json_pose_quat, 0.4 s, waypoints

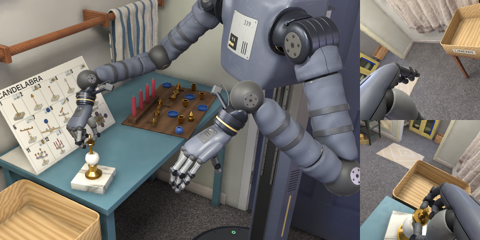R 546 -185 152, -20 24 -95, 77 64 0, 14, tips 17 26 107, 18 66 108, 6 45 65, -10 42 57, -22 42 52. L 386 278 312, 0 0 -100, -100 0 0, 96, tips 15 12 123, 21 -106 124, 4 -106 125, -13 -107 122, -28 -104 102. Base. Camera 735 935 882, -36 -79 -49, -91 40 3
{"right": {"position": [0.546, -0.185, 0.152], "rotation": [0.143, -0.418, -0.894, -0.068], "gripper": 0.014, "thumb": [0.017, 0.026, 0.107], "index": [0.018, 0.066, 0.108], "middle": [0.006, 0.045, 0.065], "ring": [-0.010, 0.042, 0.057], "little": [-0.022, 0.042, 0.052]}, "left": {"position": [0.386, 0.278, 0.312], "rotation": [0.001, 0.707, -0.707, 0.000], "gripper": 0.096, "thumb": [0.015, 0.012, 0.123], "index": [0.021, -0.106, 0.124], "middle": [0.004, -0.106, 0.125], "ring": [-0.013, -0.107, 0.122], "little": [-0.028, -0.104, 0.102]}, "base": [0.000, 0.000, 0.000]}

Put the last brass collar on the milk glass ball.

{"right": {"position": [0.546, -0.185, 0.117], "rotation": [0.142, -0.419, -0.894, -0.068], "gripper": 0.000, "thumb": [0.017, 0.029, 0.105], "index": [0.018, 0.061, 0.106], "ring": [-0.011, 0.042, 0.057], "little": [-0.021, 0.041, 0.053]}, "left": {"position": [0.387, 0.279, 0.312]}}
